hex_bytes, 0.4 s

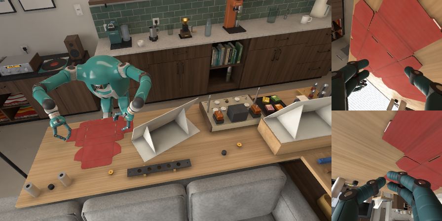R -704 913 764, 33 77 -54, 74 13 65, 1, tips 0 -10 142, 12 8 144, -12 8 144. L -371 909 862, -67 75 -2, 58 50 -65, 68, tips 0 43 146, 12 -42 146, -12 -42 146. Base. Camera 1854, -5 68 73, 100 7 0

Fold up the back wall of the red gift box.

8AE83B90A800800800DEE8007B282880084C81D80084C81D897901888801803809759800800800800800800800800800800800800
